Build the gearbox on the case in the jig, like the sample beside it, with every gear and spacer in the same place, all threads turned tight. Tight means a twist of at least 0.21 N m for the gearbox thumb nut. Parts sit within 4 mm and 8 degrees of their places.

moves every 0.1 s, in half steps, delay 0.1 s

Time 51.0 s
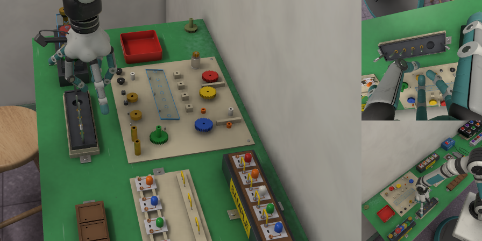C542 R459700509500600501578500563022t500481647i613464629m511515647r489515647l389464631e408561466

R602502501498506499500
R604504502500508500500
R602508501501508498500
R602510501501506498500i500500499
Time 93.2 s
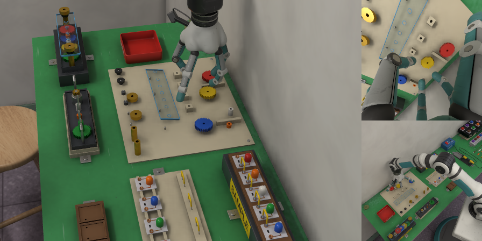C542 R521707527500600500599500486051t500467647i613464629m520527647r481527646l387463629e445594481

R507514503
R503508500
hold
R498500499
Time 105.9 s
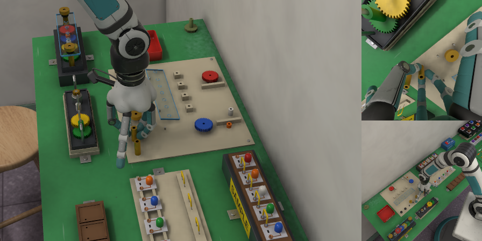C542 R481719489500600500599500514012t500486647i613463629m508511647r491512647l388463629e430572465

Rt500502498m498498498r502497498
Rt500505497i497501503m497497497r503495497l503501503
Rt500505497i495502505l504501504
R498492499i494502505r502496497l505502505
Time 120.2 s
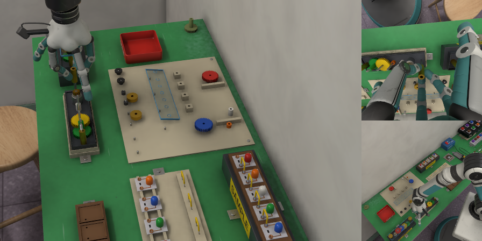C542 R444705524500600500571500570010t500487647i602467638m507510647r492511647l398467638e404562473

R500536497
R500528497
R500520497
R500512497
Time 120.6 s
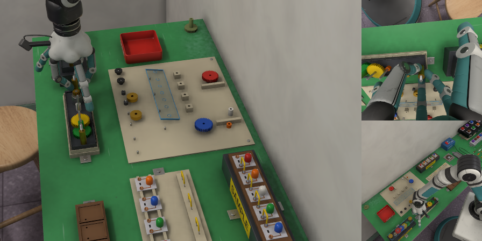C542 R444713524500600500571500570010t500487647i602467638m507510647r492511647l398467638e409566478

hold
hold
hold
Rt500502499m499499499r502498499
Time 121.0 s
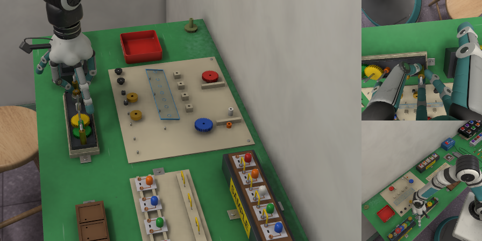C542 R444714524500600500571500570010t500487647i602467638m507510647r492511647l398467638e409566479

R498498499500502500500t500499500m500499500r500499500
Rm500501500r500501500
R500498497500502500500m500501500r499501500
R500492497t500499500m501501500
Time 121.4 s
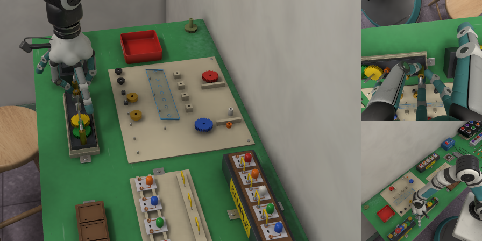C542 R444714524500600500572500569012t500485647i602467638m508510647r492511648l398467638e409566479

R500482497m501502500r499501500
R500466497t500495500i501500500m503504500r497504500l499500500
R500452497t500495500i506498496m504505500r497505500l494498496
R500440497i508497494l492498494
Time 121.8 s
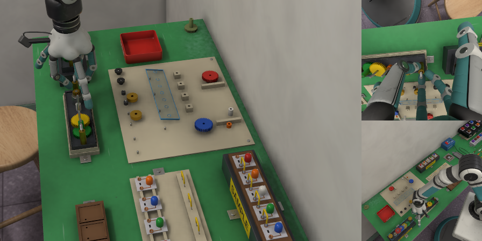C542 R444709524500600500572500569018t500482647i603467637m509513647r490514647l397467638e407565476

R505436497501502498500i507497494r499502500l495498496
R529446493503504497500l496499497
R553462489503506497500i503499497r500500499l496499496
R577476485501508496500l497499497
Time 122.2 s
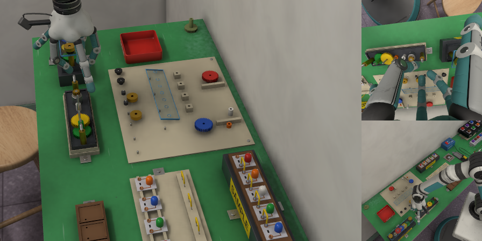C542 R448697523502600501574498567025t500480647i611464631m512516647r488517647l390465632e402560469

R594484486502510494500i502499498l496499496
R602494482503510493500i503499497
R605498482503510493500
R605504482505512491500l498499497
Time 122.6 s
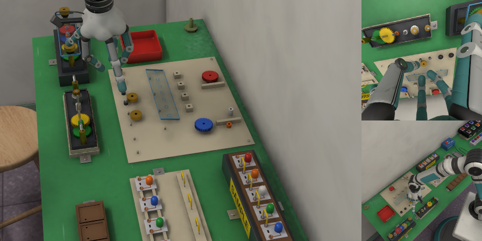C542 R468695520506600503578494562025t500480647i612464630m512516647r488516646l390465632e408562468

R605506482503512490500
R604510479503512490500
R603512481504512488500l498499498
R603514481504510488500l498499498
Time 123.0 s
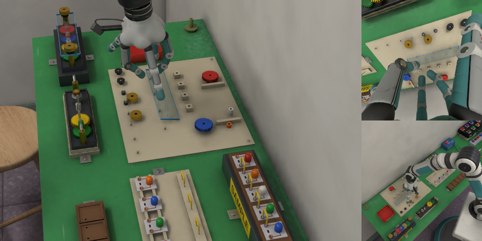C542 R492697517512599505583487554025t500480647i612464630m512516647r488516646l392465633e419567470

R602516482504510488500
R603518483504512488500
R601520484503512490500
R596524483503510490500
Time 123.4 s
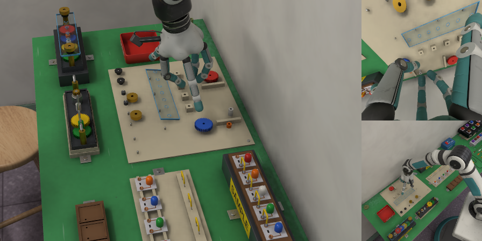C542 R515700513520598507586479547025t500480647i612464630m512516647r488516646l392465634e431574471

R588526484503510490500
R573526487502508491500
R557524490502506491500
R538522495502504491500
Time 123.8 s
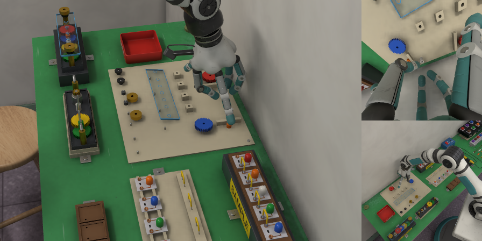C542 R533706511526596507587473541025t500480647i612464630m512516647r488516646l392465634e442584472

R521520496
R508516496501502496500
R501508498
hold
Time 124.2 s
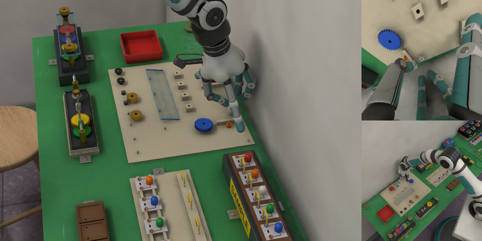C542 R538711510530595507587470539025t500480647i612464630m512516647r488516646l392465634e445588472

R498500499
hold
hold
hold
R498502499t500503499i501500499m498498499r501498500l495498495
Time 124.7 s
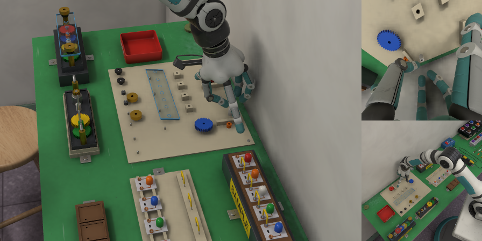C542 R537711510530595507587470539025t500480647i612464630m512516647r488516646l392465634e445588472

R497508500t500505498i500500499m497497498r501498499l496499496
R495518503t500502500i501500498m499499500r500499500l495499495
R493526505t500501500m500499500
R495528506t500502499i502499498m499498499r501498499l497499498
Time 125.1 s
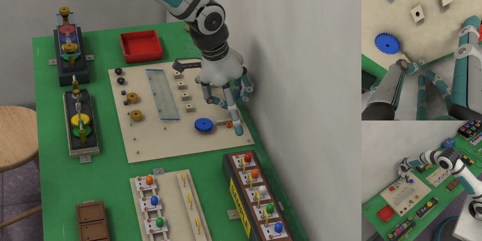C542 R537714511530595507587470539020t500483646i609465633m510515646r489515646l392465633e446590473

R496528505t500499500i504499496m500501500r500501500l496498496
R497522500m500500501r501499501
R498512499i504499496l497499497
R498504499
